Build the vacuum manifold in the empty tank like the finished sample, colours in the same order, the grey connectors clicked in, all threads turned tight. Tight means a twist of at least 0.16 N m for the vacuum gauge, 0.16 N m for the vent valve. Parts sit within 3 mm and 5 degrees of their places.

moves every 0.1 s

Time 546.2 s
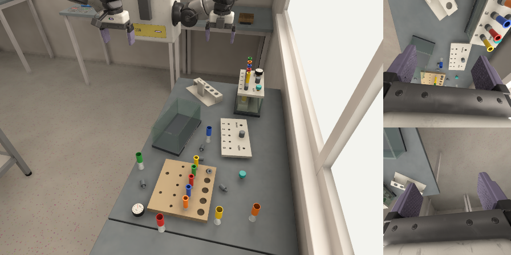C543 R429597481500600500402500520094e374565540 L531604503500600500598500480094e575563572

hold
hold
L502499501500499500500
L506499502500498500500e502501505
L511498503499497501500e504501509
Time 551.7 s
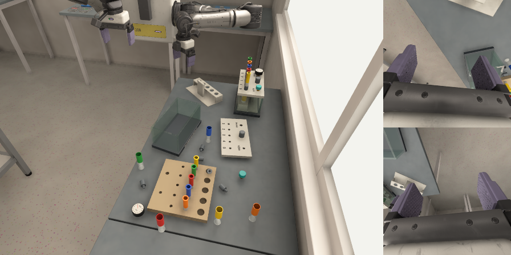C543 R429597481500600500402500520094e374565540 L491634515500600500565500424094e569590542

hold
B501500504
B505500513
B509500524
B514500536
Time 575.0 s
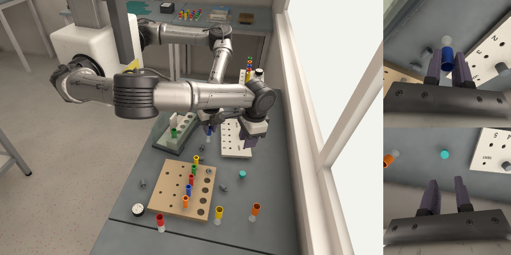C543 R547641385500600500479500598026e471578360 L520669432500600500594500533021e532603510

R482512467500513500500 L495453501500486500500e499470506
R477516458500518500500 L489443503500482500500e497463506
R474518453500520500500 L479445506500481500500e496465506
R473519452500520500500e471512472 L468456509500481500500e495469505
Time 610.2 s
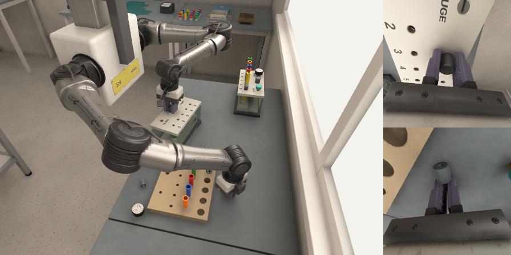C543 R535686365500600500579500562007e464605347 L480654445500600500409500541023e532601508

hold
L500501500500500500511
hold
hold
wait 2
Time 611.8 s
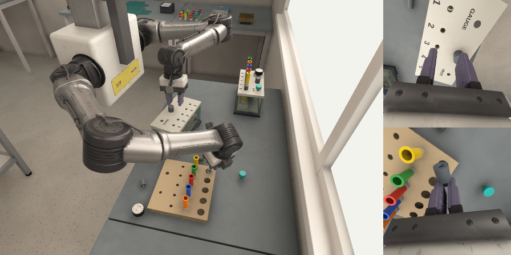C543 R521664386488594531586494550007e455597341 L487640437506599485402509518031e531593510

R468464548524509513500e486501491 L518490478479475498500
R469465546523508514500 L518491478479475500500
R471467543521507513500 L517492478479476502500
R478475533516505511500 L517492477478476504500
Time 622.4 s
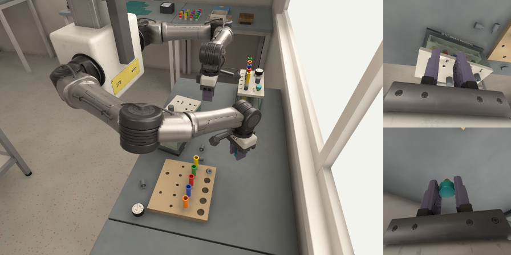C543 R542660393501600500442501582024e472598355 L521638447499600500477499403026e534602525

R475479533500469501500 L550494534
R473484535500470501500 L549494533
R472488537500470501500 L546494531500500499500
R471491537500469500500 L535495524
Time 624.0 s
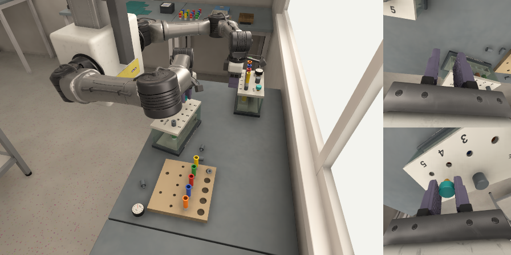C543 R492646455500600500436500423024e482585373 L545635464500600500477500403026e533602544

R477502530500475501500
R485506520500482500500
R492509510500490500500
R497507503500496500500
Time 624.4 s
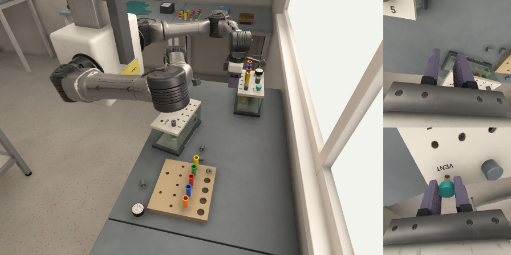C543 R486648462500600500455500411024e487587382 L545635464500600500477500403026e533602544

hold
hold
R501502499
R501504499500502500500
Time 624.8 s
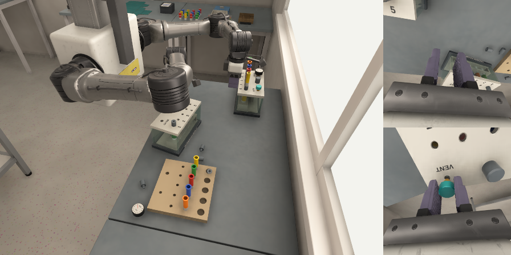C543 R487649462500600500455500411024e487588382 L545635464500600500477500403026e533602544

R501504499500514500500
R501504500500529500500
R500503500501542500500e499495501
R500502501501550500500
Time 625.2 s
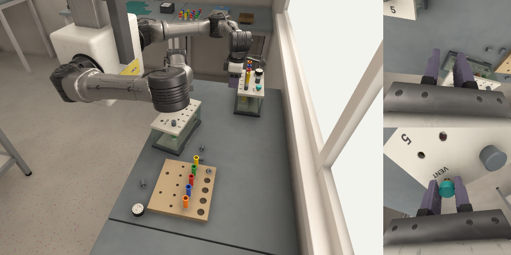C543 R487651462500600500419500441024e487588382 L545635464500600500477500403026e533602544

R500502500500554500500
R500503500500555500500
R501501500500555500500e499493502
R501501500500555500500
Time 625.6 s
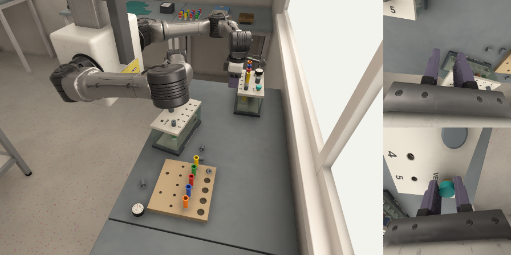C543 R487651462500600500402500518024e487585383 L545635464500600500477500403026e533602544

R500501500500555500500
R500501500500555500500
R500501500500556500500e499491503
R500501500500556500500
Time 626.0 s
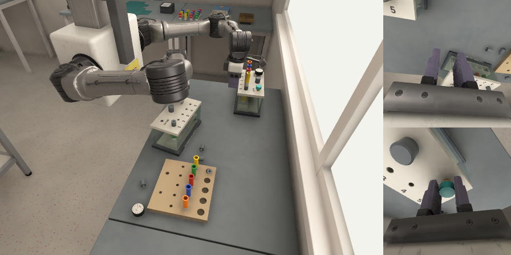C543 R487651462500600500447500585024e487582383 L545635464500600500477500403026e533602544

R500501500500555500500 L500500500
R500501500500555500500
R500501500500555500500e498490503
R500501500500556500500
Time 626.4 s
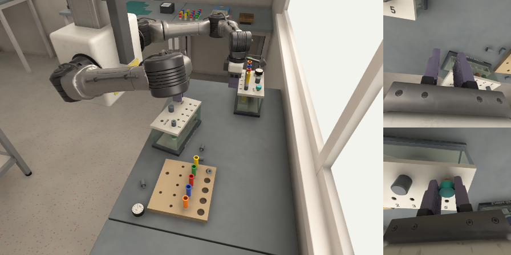C543 R487651462500600500525500597024e486578385 L545635464500600500477500403026e533602544

R500501500500556500500
R500501500500556500500
R500501500500555500500e498489505
R500501500500551500500
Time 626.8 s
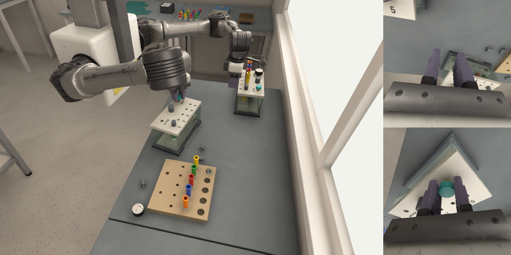C543 R487651462500600500588500548024e485574386 L545635464500600500477500403026e533602544

R500501500500533500500
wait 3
R500501500500500500510
hold
hold
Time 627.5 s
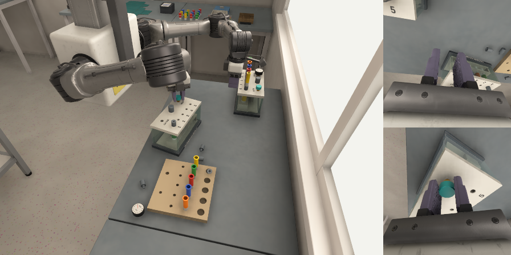C543 R487651462500600500596500529024e485573387 L545635464500600500477500403026e533602544

hold
hold
hold
R500500500500487500500
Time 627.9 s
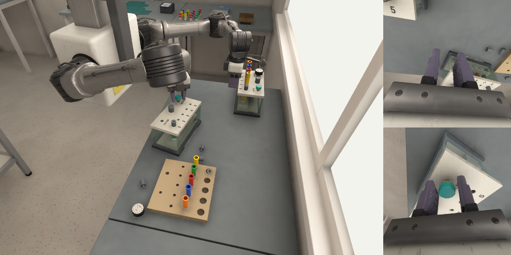C543 R487652462500600500596500529034e485573387 L545635464500600500477500403026e533602544

R500500500500464500500
R500500500500447500500
R500500500500441500500
R500500500500441500500e501507497
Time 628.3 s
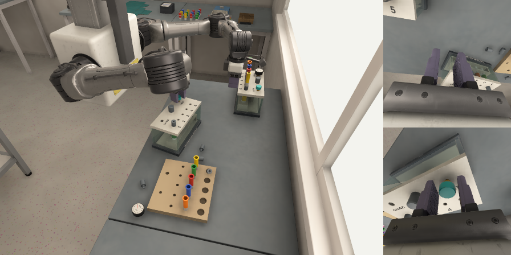C543 R487652462500600500556500583034e486577385 L545635464500600500477500403026e533602544

R500500500500441500500
R500500500500441500500
R500500500500441500500
R500500500500441500500
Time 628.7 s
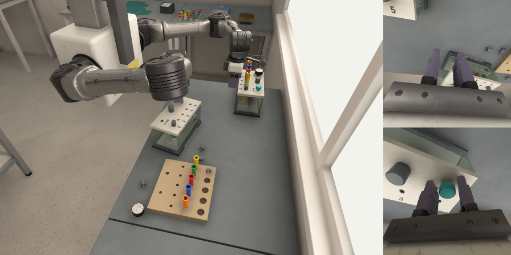C543 R487652462500600500472500596034e486581384 L545635464500600500477500403026e533602544

R500500500500441500500e501506498
R500500500500441500500
R500500500500442500500
R500500500500442500500
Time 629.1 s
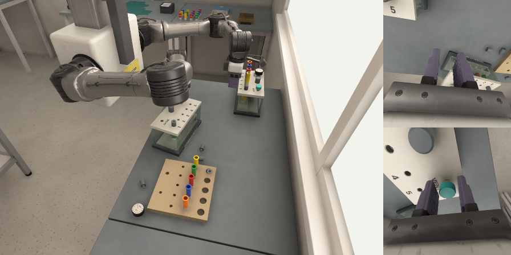C543 R487652462500600500409500541034e487584383 L545635464500600500477500403026e533602544

R500500500500441500500e501506498
R500500500500441500500
R500500500500441500500
R500501500500441500500e501507500
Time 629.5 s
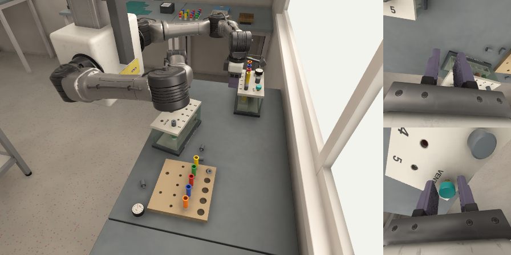C543 R487652462500600500410500456034e487587382 L545635464500600500477500403026e533602544

R500500500500441500500
R500500500500441500500
R500500500500441500500e500504499
R500500500500441500500
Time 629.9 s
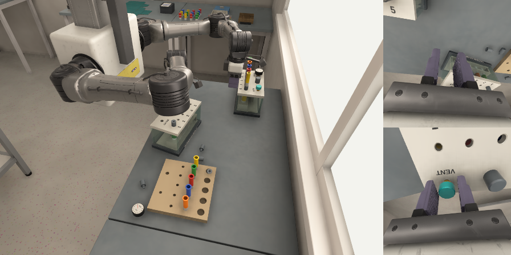C543 R487652462500600500476500403034e488590382 L545635464500600500477500403026e533602544

R500500500500441500500
R500500500500441500500
R500500500499441500500e501503500
R500500500499441500486
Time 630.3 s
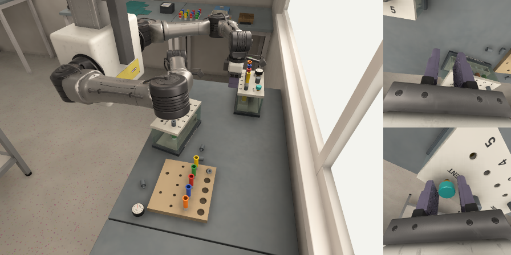C543 R487652462500600500559500419034e488592381 L545635464500600500477500403026e533602544

R500500500500441500500
R500500500500454500500
R500500500500478500500
R500500500500507500500e500497502
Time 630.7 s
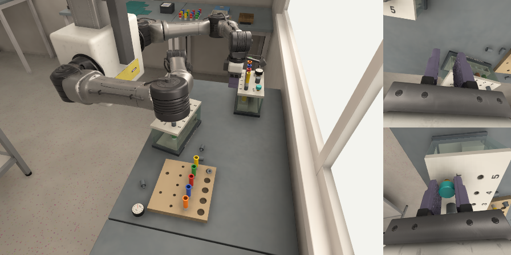C543 R487652462500600500595500470024e488594381 L545635464500600500477500403026e533602544

R500500500500536500500
R500500500500553500500
R500500500500558500500e499493500
R500500500500559500500
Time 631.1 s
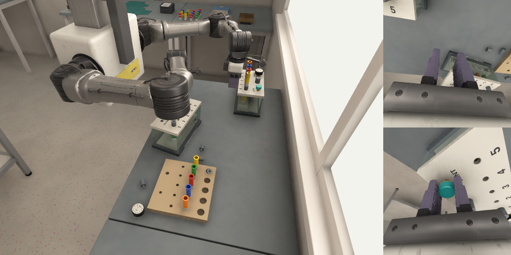C543 R487652462500600500557500418024e488592381 L545635464500600500477500403026e533602544

R500500500500559500500
R501500500500559500500
R501500500500559500500e500495501
R501500500500559500500
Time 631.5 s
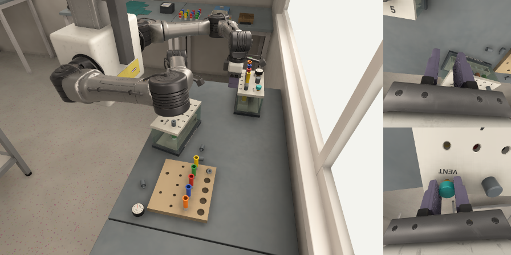C543 R487652462500600500473500404024e488590382 L545635464500600500477500403026e533602544

R501500500500558500500e499492501
R500500500500558500500
R500500500500559500500
R500500500500559500500
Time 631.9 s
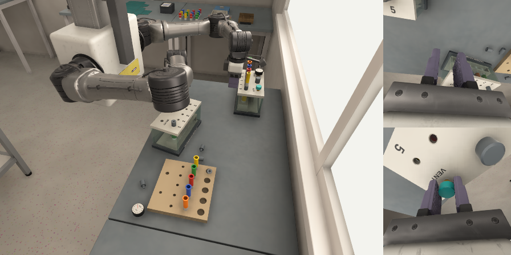C543 R487652462500600500409500458024e487587382 L545635464500600500477500403026e533602544

R500500499500559500500e499493503
R500500499500559500500
R500500500500559500500
R500500500500558500500e498490503
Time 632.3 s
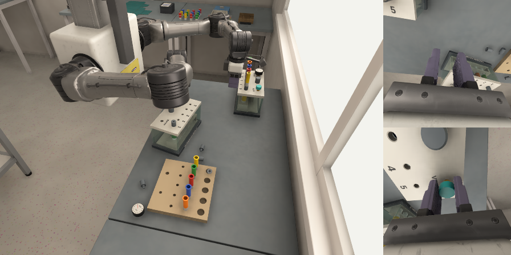C543 R487652462500600500410500543024e487585383 L545635464500600500477500403026e533602544

R500500500500558500500
R500500500500559500500
R500500500500559500500
R500500500500559500500
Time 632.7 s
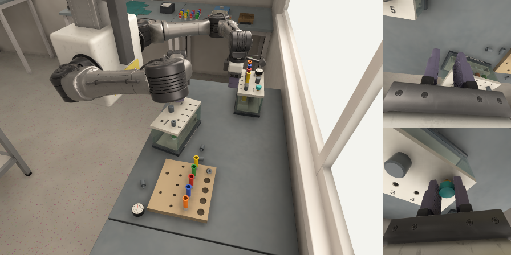C543 R487652462500600500474500597024e486581384 L545635464500600500477500403026e533602544

R500500500500559500500e499491504
R500500500500559500500
R500500500500558500500
R500500500500558500500e498490505
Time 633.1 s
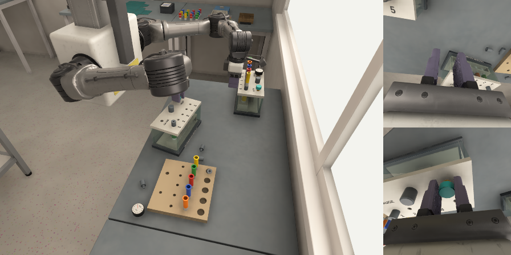C543 R487652462500600500557500582024e486578385 L545635464500600500477500403026e533602544

R500500500500559500500
R500500500500546500500
R500500501500523500500
hold
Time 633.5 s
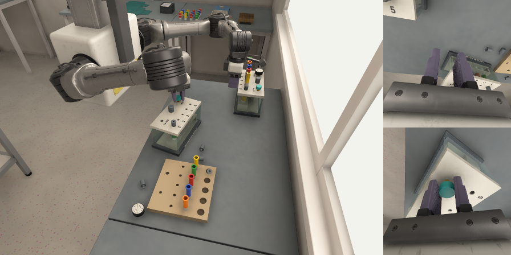C543 R487652462500600500595500532024e485574386 L545635464500600500477500403026e533602544

hold
R500500500
R500500500500500500510
hold
hold
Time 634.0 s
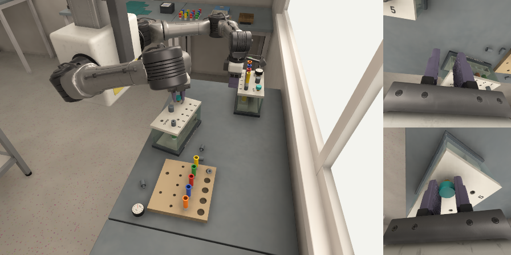C543 R487652462500600500595500532029e485574386 L545635464500600500477500403026e533602544

hold
R500500500500487500500
R500500500500464500500e501505498
R500500500500447500500
